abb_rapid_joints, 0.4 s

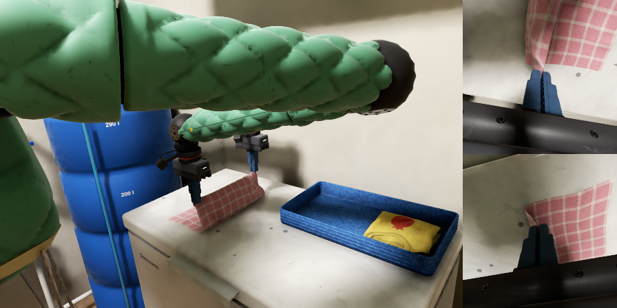R joints 81 24 -106 118 -108 77 -83, 560 50 104, 1 0 -100, 0 100 0, 2. L joints 87 27 -108 90 -93 70 -116, 823 51 111, 0 0 -100, 0 100 0, 2. Torso joints 832. Base. Camera 54 -635 504, 66 68 -31, 69 -72 -10
T_ROB_R: MoveAbsJ [81.4,24.4,-106.4,118.4,-107.7,76.9,-82.7], vmax, fine, tool0;
T_ROB_R: g_MoveTo 2.4;
T_ROB_L: MoveAbsJ [87.4,26.9,-108.4,89.7,-93.2,70.1,-116.2], vmax, fine, tool0;
T_ROB_L: g_MoveTo 1.9;
Set_torso [831.7];
Set_base [0.0,0.0,0.0];

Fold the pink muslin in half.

T_ROB_R: MoveAbsJ [80.4,20.5,-106.9,115.5,-108.2,76.3,-81.3], vmax, fine, tool0;
T_ROB_R: g_MoveTo 5.0;
T_ROB_L: MoveAbsJ [86.5,29.8,-109.1,90.5,-94.2,68.9,-118.0], vmax, fine, tool0;
T_ROB_L: g_MoveTo 4.9;
Set_base [0.0,-0.1,0.0];
